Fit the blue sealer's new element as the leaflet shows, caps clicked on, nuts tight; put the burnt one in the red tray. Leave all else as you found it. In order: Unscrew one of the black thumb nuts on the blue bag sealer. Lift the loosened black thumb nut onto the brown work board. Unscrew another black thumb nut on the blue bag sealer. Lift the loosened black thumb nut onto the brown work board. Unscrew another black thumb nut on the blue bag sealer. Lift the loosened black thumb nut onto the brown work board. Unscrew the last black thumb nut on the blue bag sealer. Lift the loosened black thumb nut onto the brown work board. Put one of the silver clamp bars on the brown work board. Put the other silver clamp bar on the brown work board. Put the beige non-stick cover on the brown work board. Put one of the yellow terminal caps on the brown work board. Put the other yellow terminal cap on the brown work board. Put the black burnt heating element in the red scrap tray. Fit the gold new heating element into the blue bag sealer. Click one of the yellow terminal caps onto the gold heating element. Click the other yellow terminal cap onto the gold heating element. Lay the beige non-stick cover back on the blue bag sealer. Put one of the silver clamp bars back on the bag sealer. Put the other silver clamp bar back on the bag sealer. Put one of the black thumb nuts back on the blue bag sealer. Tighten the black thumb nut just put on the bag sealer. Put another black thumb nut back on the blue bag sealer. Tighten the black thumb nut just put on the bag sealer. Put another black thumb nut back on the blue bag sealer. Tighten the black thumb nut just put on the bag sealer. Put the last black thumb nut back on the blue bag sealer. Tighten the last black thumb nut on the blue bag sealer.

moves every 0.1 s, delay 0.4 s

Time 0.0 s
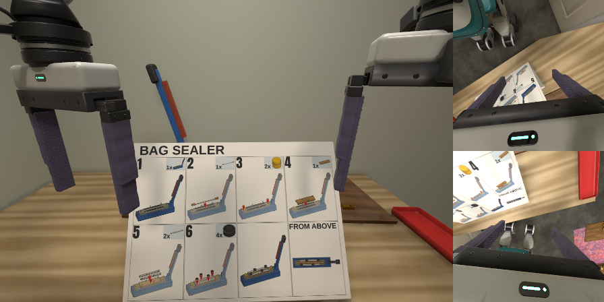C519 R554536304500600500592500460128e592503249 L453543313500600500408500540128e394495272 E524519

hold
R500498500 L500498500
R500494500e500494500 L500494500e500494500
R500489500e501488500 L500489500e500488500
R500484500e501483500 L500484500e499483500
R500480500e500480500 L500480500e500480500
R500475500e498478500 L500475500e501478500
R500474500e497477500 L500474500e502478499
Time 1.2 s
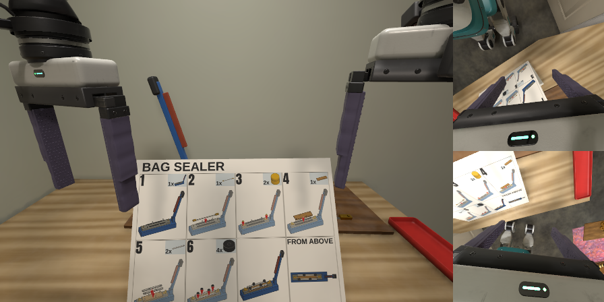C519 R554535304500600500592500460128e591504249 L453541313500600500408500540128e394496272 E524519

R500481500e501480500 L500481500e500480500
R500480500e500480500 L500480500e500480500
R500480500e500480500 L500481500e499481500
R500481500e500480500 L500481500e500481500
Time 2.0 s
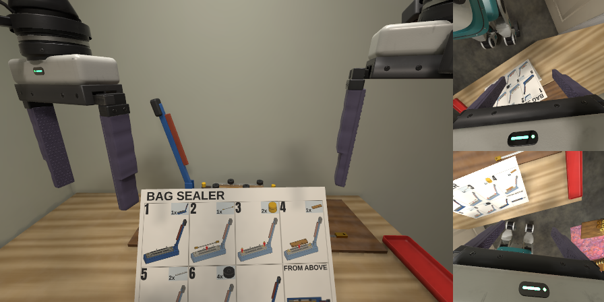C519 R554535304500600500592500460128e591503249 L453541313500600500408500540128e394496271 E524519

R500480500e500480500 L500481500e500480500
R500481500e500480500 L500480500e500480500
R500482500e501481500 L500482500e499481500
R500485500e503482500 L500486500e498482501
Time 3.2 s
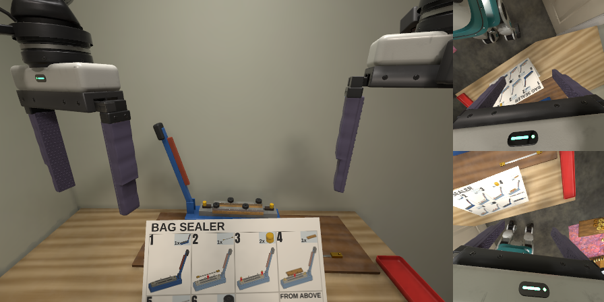C519 R554536304500600500592500460128e592503249 L453543313500600500408500540128e393495272 E524519

B506500474
B508500463
R501500500 L501500501 B510499454
B511499446
L502500500 B513499439
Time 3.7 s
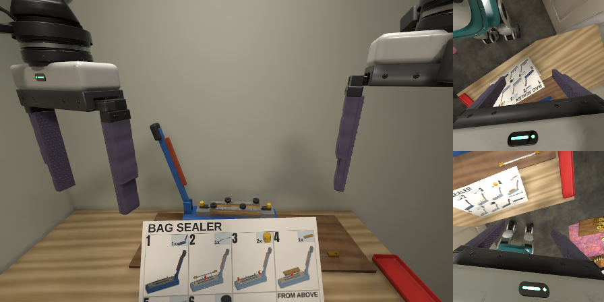C519 R554536304500600500592500460128e592503249 L453542313500600500408500540128e394495272 E524519

R501500500 B514500432
R501500500 B515499427
B516499424
B517499423
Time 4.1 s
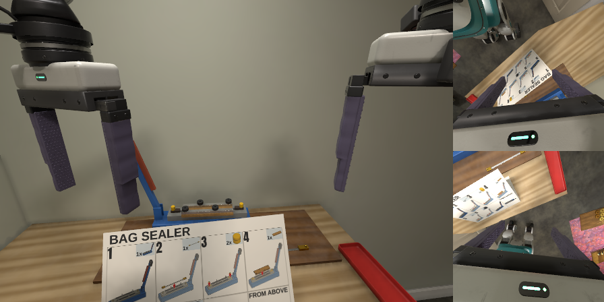C519 R554536304500600500592500460128e592503249 L453542313500600500408500540128e394495272 E524519

B517499423
B516499425
B515499428
B514499432
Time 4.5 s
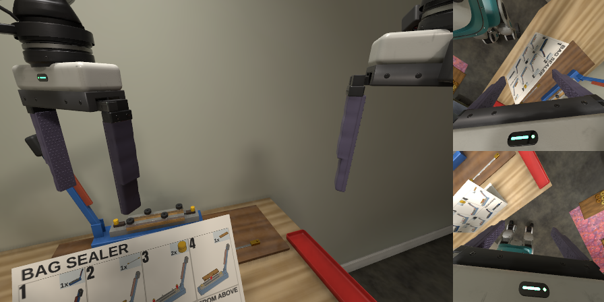C519 R554536304500600500592500460128e592503248 L453543313500600500408500540128e394495272 E524519

B513499437
B512499444
B510499453
B508500463
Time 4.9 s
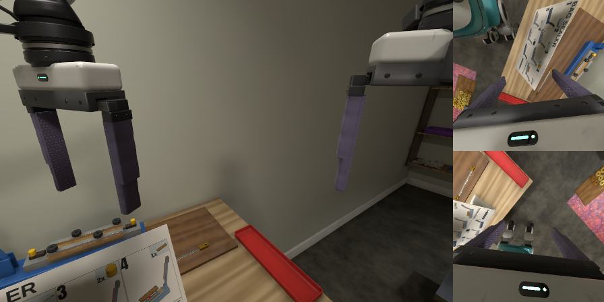C519 R554536304500600500592500460128e592503248 L453543313500600500408500540128e394495272 E524519

R499499500 B506500472
L498500500 B503500483
R499500500 L498500499 B501500493
hold
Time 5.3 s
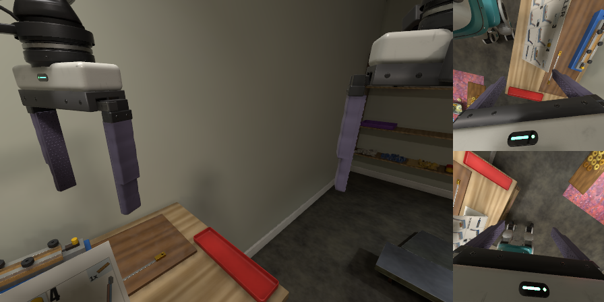C519 R554536304500600500592500460128e592503248 L453543313500600500408500540128e394495272 E524519

R499500500
L500500501
hold
R500500500
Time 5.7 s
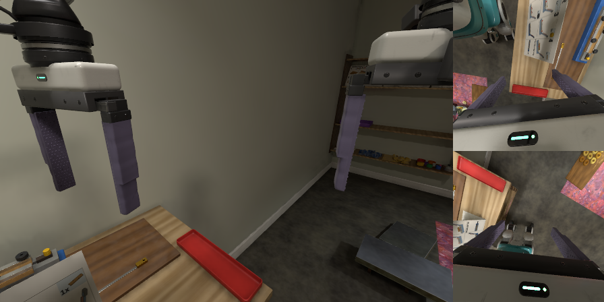C519 R554536304500600500592500460128e592503249 L453543313500600500408500540128e393495272 E524519

hold
hold
E508502
E529507
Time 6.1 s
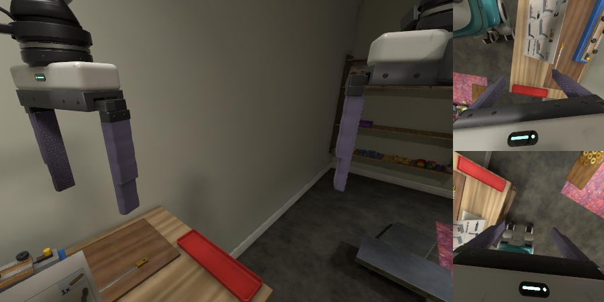C519 R554536304500600500592500460128e592503249 L453543313500600500408500540128e393495272 E524519

E561514
E594521
E619527
E632530
E632530
E617527
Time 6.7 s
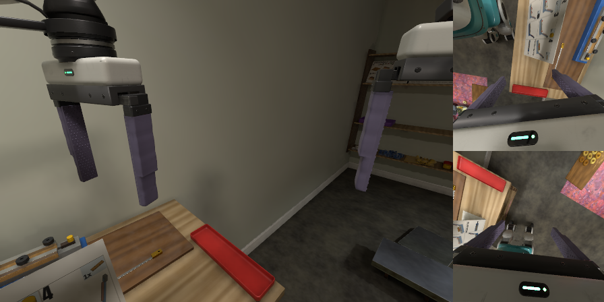C521 R565535295500600500584500446128e594502234 L467542320500600500416500554128e402495288 E533522

E589520
E553512
hold
hold
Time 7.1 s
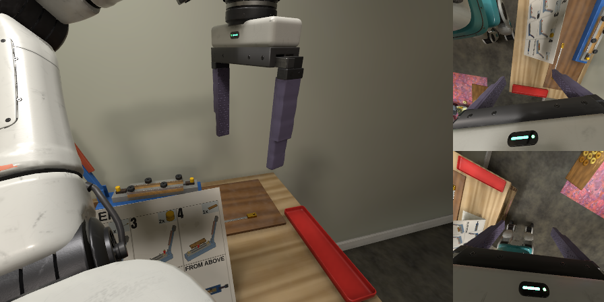C528 R590533256500600500549500413128e586499189 L515539325500600500451500587128e443492328 E561528

hold
hold
hold
hold
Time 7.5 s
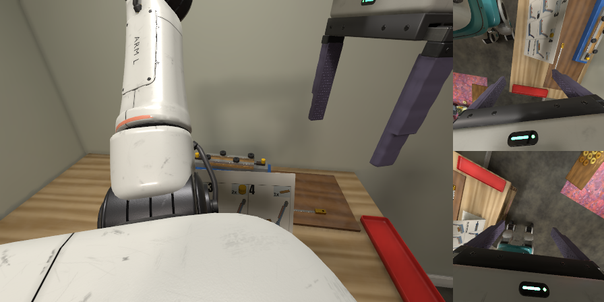C532 R594531228500600500520500402128e570498166 L544538317500600500480500598128e476490341 E579532

L497505510500506500500
L493512522500513500500
L488519536500520500500e489532524
L485523546500526500500e481533521
L483526550500529500500e476530514
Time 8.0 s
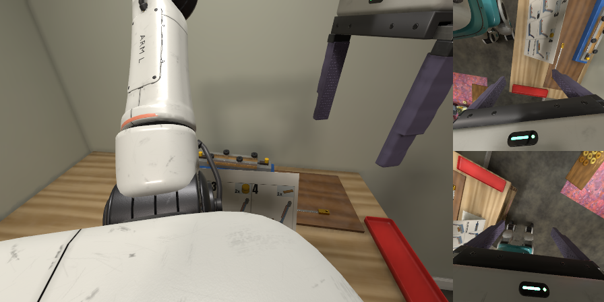C532 R594531227500600500519500402128e570498165 L545538317500600500482500598128e477490342 E580532

L483528550501531500500e475527509
L483529551502531500500e476523505
L483529552502531501500e476514500
L482530552501531501500e477502493
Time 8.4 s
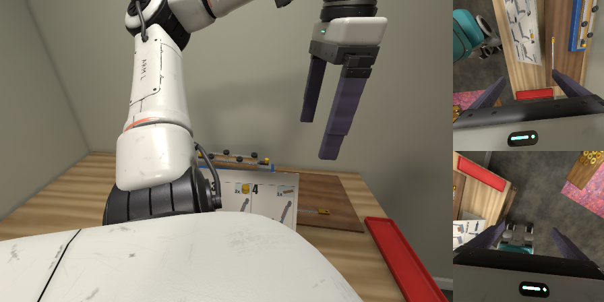C532 R594531227500600500519500402128e570498165 L539547333501600499516501599128e471503350 E580532

L482530552501531500500e481495490
L482530552502530500500e485503495
L482530552502530500500e491511501
L483531551502531500500e495514504
